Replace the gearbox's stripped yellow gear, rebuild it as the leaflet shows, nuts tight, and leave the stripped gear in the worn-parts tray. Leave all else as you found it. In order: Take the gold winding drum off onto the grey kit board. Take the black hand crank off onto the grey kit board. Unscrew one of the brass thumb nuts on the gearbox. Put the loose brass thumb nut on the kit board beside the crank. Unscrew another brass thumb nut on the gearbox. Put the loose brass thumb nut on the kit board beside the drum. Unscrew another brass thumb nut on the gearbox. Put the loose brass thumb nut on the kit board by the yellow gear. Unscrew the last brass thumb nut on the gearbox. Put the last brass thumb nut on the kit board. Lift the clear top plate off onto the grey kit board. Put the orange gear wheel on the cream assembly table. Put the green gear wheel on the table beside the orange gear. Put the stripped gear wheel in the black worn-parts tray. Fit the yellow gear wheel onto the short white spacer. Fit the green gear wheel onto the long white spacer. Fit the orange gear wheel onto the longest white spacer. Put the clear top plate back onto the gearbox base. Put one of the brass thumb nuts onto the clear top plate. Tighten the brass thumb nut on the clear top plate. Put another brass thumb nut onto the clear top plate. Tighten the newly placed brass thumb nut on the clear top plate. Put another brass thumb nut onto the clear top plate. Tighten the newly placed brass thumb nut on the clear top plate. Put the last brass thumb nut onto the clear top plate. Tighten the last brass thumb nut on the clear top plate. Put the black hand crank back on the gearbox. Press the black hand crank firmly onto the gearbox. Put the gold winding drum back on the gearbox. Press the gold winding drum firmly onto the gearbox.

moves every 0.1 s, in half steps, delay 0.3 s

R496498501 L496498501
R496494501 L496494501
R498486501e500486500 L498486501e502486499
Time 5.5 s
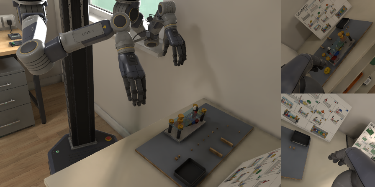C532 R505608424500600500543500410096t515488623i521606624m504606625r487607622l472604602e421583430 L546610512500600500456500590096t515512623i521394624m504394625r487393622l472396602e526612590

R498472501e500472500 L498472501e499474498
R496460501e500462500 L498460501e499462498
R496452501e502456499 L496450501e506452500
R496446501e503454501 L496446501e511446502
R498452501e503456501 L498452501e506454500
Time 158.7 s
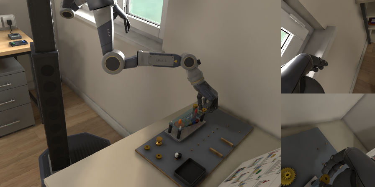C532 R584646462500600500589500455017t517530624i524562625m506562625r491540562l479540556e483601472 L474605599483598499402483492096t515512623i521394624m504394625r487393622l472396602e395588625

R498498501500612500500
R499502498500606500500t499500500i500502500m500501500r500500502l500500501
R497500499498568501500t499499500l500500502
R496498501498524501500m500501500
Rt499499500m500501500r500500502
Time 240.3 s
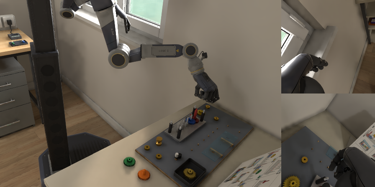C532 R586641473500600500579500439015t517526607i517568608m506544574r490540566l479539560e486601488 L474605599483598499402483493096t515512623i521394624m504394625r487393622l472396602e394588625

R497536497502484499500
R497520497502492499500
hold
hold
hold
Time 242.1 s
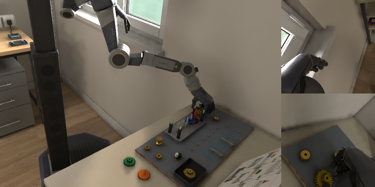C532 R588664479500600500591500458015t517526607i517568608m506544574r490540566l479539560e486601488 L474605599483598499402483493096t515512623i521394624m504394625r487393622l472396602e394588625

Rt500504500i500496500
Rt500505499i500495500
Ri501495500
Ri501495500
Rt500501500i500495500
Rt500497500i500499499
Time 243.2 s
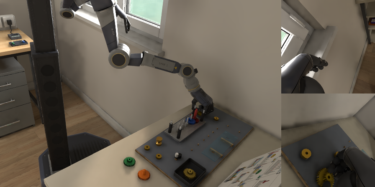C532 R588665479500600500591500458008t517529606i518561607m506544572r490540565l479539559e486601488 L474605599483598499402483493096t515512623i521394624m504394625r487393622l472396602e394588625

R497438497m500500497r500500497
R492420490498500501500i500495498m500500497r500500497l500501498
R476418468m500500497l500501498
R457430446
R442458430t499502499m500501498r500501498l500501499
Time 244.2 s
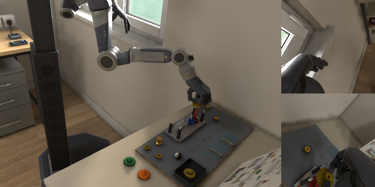C532 R572642459500600499591499458007t518531606i518562608m506545565r490541558l478541553e472605486 L474605599483598499402483493096t515512623i521394624m504394625r487393622l472396602e394588625

R487528483
R496518495
hold
hold
hold
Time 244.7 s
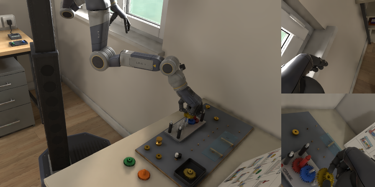C532 R565648449500600499591500458007t517531606i518562608m506544564r490542557l478542552e468605486 L474605599483598499402483493096t515512623i521394624m504394625r487393622l472396602e395588625

hold
R498500501
hold
R498500501
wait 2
R497500499
R496502499
R496506499
R498506501
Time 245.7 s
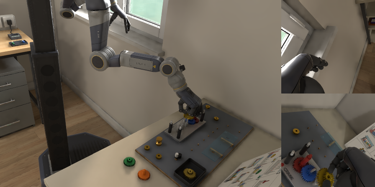C532 R565648450500600499591500458007t517531606i518562608m506544564r490542557l478542552e468605486 L474605599483598499402483493096t515512623i521394624m504394625r487393622l472396602e395588625

R500506500
R499506498
hold
R497500499
hold
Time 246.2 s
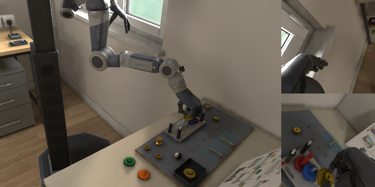C532 R564650450500600499591500458007t517531606i518562608m506544564r490542557l478542552e467605486 L474605599483598499402483493096t515512623i521394624m504394625r487393622l472396602e395588625

hold
R498506501500504500500
R498516501500508500500
R498520501500512500500
R498518501502512499500
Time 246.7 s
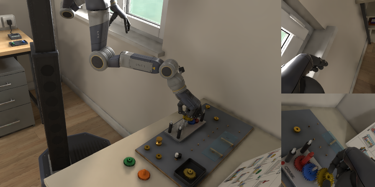C532 R564651449500600499590500457007t517531607i518562608m506544564r490542557l478542552e467605486 L474605599483598499402483493096t515512623i521394624m504394625r487393622l472396602e395588625

R498514501
R497512499
R497510499
R498510501
hold
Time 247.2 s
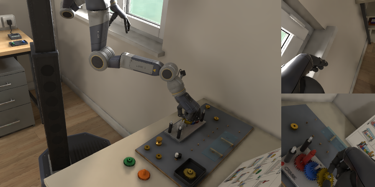C532 R564656450500600500587500450007t517531606i518562608m506544564r490542557l478542552e467605486 L474605599483598499402483493096t515512623i521394624m504394625r487393622l472396602e395588625

hold
Ri501496499
Rt500501500i500499500
Rt500499500i500501500
Rt500497500i500502500
Rt500496501i500503500
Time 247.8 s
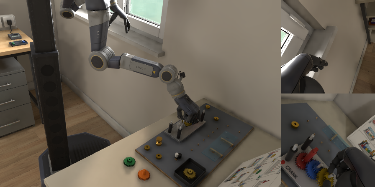C532 R564657450500600500587500450007t517531606i518562608m506544564r490542557l478542552e467605486 L474605599483598499402483493096t515512623i521394624m504394625r487393622l472396602e395588625

Rt500495500i500504500
Ri499504500m500500501
Rt500499499m500499505r500500502l501498503
R499496498m500500506r500497504l500499503
R499482498m500500506r500498506l501497504
R497462499m500500505r500500504l500499505
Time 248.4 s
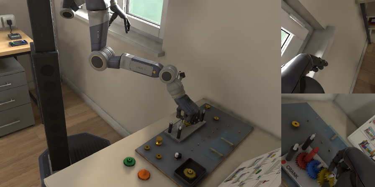C532 R564657450500600500587500450015t517525606i517567608m506544565r490542557l478542552e467605487 L474605599483598499402483492096t515512623i521394624m504394625r487393622l472396602e395588625

R494438496r500500504
R485424488m500500502
R460436466500498500500m500500501r500500502
R433462444m500500501r500500501l501500501
R419484430500498500500
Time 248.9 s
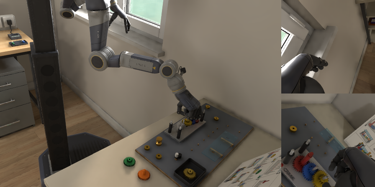C532 R564647449500600500587500450015t517526606i517568608m506544573r490540564l478539559e467605487 L474605599483598499402483493096t515512623i521394624m504394625r487393622l472396602e395588625

R417496426
R416500428500498500500
R416500428501496502500
R416500428
R416500428500496500500
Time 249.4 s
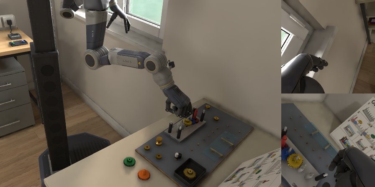C532 R544640432501600500588499452015t517526606i517568608m506544574r490540566l479539560e460606489 L474605599483598499402483493096t515512623i521394624m504394625r487393622l472396602e395588625

R416500428
R416500428500498500500
R416502428500498500500
R419512430498496501500
R437540444
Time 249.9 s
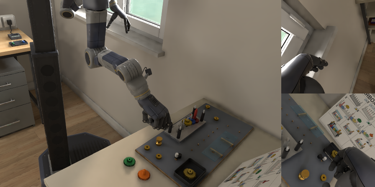C532 R521640413501600500589499455015t517526606i517568608m506544574r490540566l479539560e464606488 L474605599483598498402483493096t515512623i521394624m504394625r487393622l472396602e395588625

R456568461501498502500e509498478
R475572479501498502500
R489560493
R498540501
R499520503
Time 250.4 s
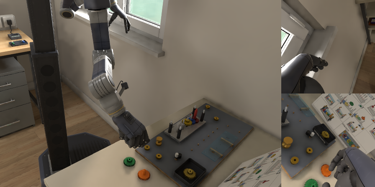C532 R504651398500600500590500457015t517526606i517568608m506544574r490540566l479539560e469605481 L474605599483598499402483493096t515512623i521394624m504394625r487393622l472396602e395588625

R499508503
R498502501500498500500
hold
hold
R501524502
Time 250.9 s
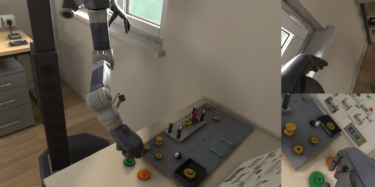C532 R504659398500600500590500457015t517526606i517568608m506544574r490540566l479539560e469605481 L474605599483598499402483493096t515512623i521394624m504394625r487393622l472396602e395588625

R503546501
R501542502
R500526500
R498514501
hold
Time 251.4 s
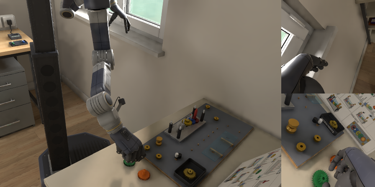C532 R504665398500600500591500458015t517526606i517568608m506544574r490540566l479539560e469605481 L474605599483598499402483493096t515512623i521394624m504394625r487393622l472396602e395588625

hold
Rt500504501i500495500
R500498500i501495500
Rt501504500i501494499
Ri501494500
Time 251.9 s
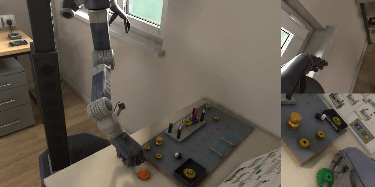C532 R504667398500600500591500458015t517526606i517568608m506544574r490540566l479539560e470605481 L474605599483598499402483493096t515512623i521394624m504394625r487393622l472396602e395588625

Rt500502500i500495500
Rt499499499i500499499
Rt500502498i501498497m500500498r500500498l500500498
Rm500500497r500500497l500500497
R497498499t501504499i501496499m500500497
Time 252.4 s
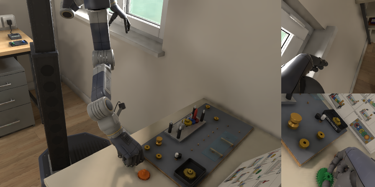C532 R505667398500600500591500458008t518530607i518561609m506544574r490540566l479539560e470605481 L474605599483598499402483493096t515512623i521394624m504394625r487393622l472396602e395588625

R497482499i500496499m500500497r500500497l501500497
R500462500m500500497r500500497
R501438502m500500497l501501498
R504418505m500500497r500500497l500501498
R520412518
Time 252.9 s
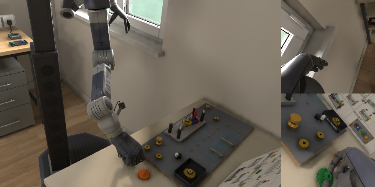C532 R504665398500600500591500458007t518531606i518561608m506544570r490540562l479539556e469605481 L474605599483598499402483493096t515512623i521394624m504394625r487393622l472396602e395588625

R540420534i501495498m500500497r499501498l500501498
R562448552
R575476564
R581492570t499502499m500501499r500501499l500501499
R581498570
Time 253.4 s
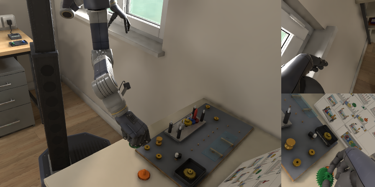C532 R511644404500600499591500458007t518531606i518561608m506544566r490541558l479541553e466605485 L474605599483598499402483493096t515512623i521394624m504394625r487393622l472396602e395588625

R581498570
R581500570
R582500568
R582498568
R580498569
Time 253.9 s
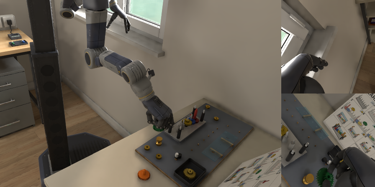C532 R534642423500600500591500458007t518531607i518561608m506545564r490542557l478542552e460606489 L474605599483598499402483493096t515512623i521394624m504394625r487393622l472396602e395588625

R575502566
R554516548
R529530528
R512528510
R501518502
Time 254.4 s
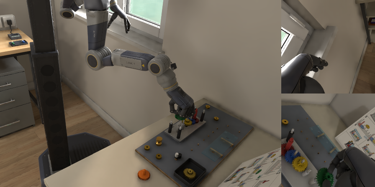C532 R557643442500600500591500458007t518531607i518561608m506545564r490542557l478542552e465606487 L474605599483598499402483493096t515512623i521394624m504394625r487393622l472396602e395588625

R497508499
hold
hold
hold
R496500499
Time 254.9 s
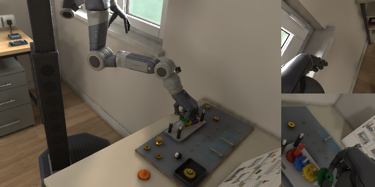C532 R559648444500600500591500458007t518531607i518561608m506545564r490542557l478542552e465606487 L474605599483598499402483493096t515512623i521394624m504394625r487393622l472396602e395588625

R496502499
R497506499
R498506501
R498506501
R498506501
R497504499
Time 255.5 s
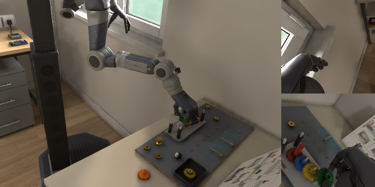C532 R559649444500600500591500458007t518531607i518561608m506545564r490542557l478542552e465606487 L474605599483598499402483493096t515512623i521394624m504394625r487393622l472396602e395588625

hold
hold
hold
R498506501500490500500
R500514500500482500500
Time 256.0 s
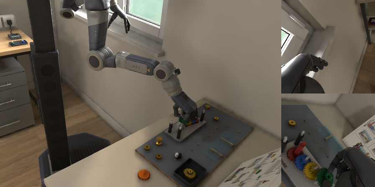C532 R559650444500600500591500458007t518531607i518561608m506545564r490542557l478542552e465606487 L474605599483598499402483493096t515512623i521394624m504394625r487393622l472396602e395588625

R499516498500488500500
R497512499
R498510501
R498510501
hold
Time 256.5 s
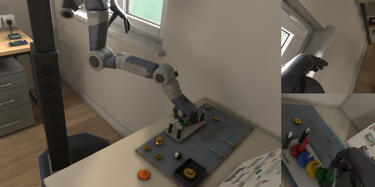C532 R559654444500600500594500466007t518531607i518561608m506545564r490542557l478542552e465606486 L474605599483598499402483493096t515512623i521394624m504394625r487393622l472396602e395588625

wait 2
Rt500501499i500498499
Rt501500500i500499500
R497500499t500498500i500502500
Rt500497500i500503500
Rt500495501i500504500
